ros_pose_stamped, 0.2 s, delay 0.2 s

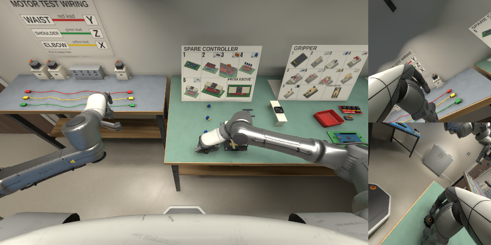R 428 -105 854, 0 4 -100, -11 99 4, 20, tips 16 25 122, 17 76 123, 7 47 81, -11 43 71. L 545 308 1042, 49 9 -87, -85 -16 -50, 12, tips 16 -31 122, 18 -72 123, 6 -47 80, -11 -44 71. Base. Head 0 55. Camera 126 1 1531, 57 0 -82, 0 -100 0
right_pose: {position: {x: 0.4280, y: -0.1051, z: 0.8538}, orientation: {x: 0.054, y: -0.998, z: -0.020, w: 0.001}}
right_gripper: {position: 0.0201}
right_thumb: {thumb_x: 0.0155, thumb_y: 0.0249, thumb_z: 0.1218}
right_index: {index_x: 0.0173, index_y: 0.0756, index_z: 0.1232}
right_middle: {middle_x: 0.0068, middle_y: 0.0470, middle_z: 0.0807}
right_ring: {ring_x: -0.0107, ring_y: 0.0432, ring_z: 0.0713}
left_pose: {position: {x: 0.5447, y: 0.3082, z: 1.0420}, orientation: {x: -0.742, y: 0.619, z: -0.166, w: 0.198}}
left_gripper: {position: 0.0122}
left_thumb: {thumb_x: 0.0164, thumb_y: -0.0308, thumb_z: 0.1222}
left_index: {index_x: 0.0181, index_y: -0.0715, index_z: 0.1233}
left_middle: {middle_x: 0.0064, middle_y: -0.0467, middle_z: 0.0800}
left_ring: {ring_x: -0.0106, ring_y: -0.0435, ring_z: 0.0713}
base: {forward: 0.0000, left: 0.0000, turn_left: 0.000}
head: {pan: 0.001, tilt: 0.959}

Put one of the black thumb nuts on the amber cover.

right_pose: {position: {x: 0.4279, y: -0.1047, z: 0.8532}, orientation: {x: 0.054, y: -0.998, z: -0.020, w: 0.001}}
right_gripper: {position: 0.0099}
right_thumb: {thumb_x: 0.0171, thumb_y: 0.0325, thumb_z: 0.1217}
right_index: {index_x: 0.0181, index_y: 0.0686, index_z: 0.1232}
right_middle: {middle_x: 0.0065, middle_y: 0.0470, middle_z: 0.0811}
right_ring: {ring_x: -0.0105, ring_y: 0.0432, ring_z: 0.0720}
left_pose: {position: {x: 0.5446, y: 0.3082, z: 1.0421}, orientation: {x: -0.742, y: 0.619, z: -0.166, w: 0.199}}
left_gripper: {position: 0.0118}
left_thumb: {thumb_x: 0.0166, thumb_y: -0.0313, thumb_z: 0.1222}
left_index: {index_x: 0.0181, index_y: -0.0713, index_z: 0.1232}
left_middle: {middle_x: 0.0064, middle_y: -0.0469, middle_z: 0.0803}
left_ring: {ring_x: -0.0106, ring_y: -0.0435, ring_z: 0.0714}
base: {forward: 0.0001, left: 0.0001, turn_left: 0.000}
head: {pan: 0.003, tilt: 0.959}
